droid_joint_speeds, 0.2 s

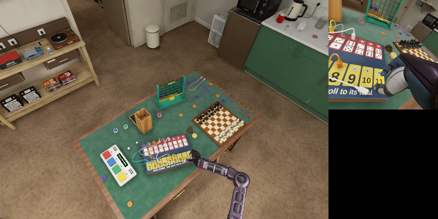R joints 100 55 -111 95 57 -59 95, 598 -274 108, 15 21 -97, 81 -59 0, 12, tips 13 22 105, 13 57 105, 5 37 62, -8 34 56, -18 33 50. Torso joints 546. Base. Camera 204 146 1472, 52 -26 -81, -45 -89 0

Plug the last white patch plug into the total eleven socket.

[0.00, 0.00, 0.00, 0.00, 0.00, 0.00, 0.00, 0.85, 0.000, 0.000, 0.000, 0.000, 0.000, 0.000, 0.000, 0.000, 0.000, 0.000, 0.000, 0.000, 0.000, 0.000, 0.000, 0.000, -0.012, 0.044, -0.03]
